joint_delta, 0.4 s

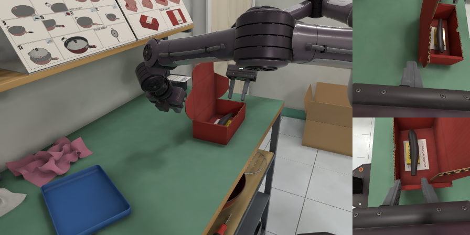R joints 102 53 -112 105 -46 24 60, 494 -110 93, 2 57 -82, 100 -2 0, 40. L joints 104 38 -119 68 -44 52 47, 618 152 132, -2 -67 -74, -100 3 0, 0. Torso joints 714. Base. Camera 231 885 512, 42 -79 -44, -89 -45 -5

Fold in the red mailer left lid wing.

R500500500499500501499500 L498503512516500483511501 B500500500
